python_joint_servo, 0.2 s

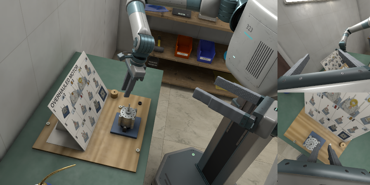R joints 80 49 -101 127 -119 78 86, 511 -226 1005, 20 -2 -98, -6 -100 0, 35. L joints 30 27 24 143 -85 85 -15, 460 189 1392, 48 -87 -7, -85 -45 -27, 128. Torso joints 875. Base. Camera 840 540 1783, -34 -65 -68, -93 35 13
right.servo_j([1.398, 0.854, -1.767, 2.219, -2.070, 1.370, 1.507])
right.gripper.move(0.035)
left.servo_j([0.521, 0.466, 0.420, 2.502, -1.478, 1.485, -0.258])
left.gripper.move(0.128)
torso.move(0.875)
base.move(0.000, 0.000, 0.000)

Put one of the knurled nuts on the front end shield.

right.servo_j([1.419, 0.906, -1.812, 2.140, -1.954, 1.281, 1.189])
left.servo_j([0.519, 0.465, 0.421, 2.502, -1.478, 1.485, -0.260])
